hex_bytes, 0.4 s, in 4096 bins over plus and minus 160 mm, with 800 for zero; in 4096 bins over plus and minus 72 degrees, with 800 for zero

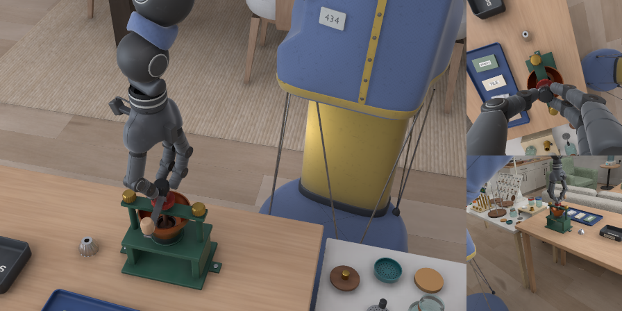R -135 702 709, 0 100 1, 60 0 80, 19, tips 0 -21 177, 15 20 178, -15 20 178. Camera 925, 0 67 74, 100 0 0

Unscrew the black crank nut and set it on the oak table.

7E38178088077F9338FA2800800800800800800800800800
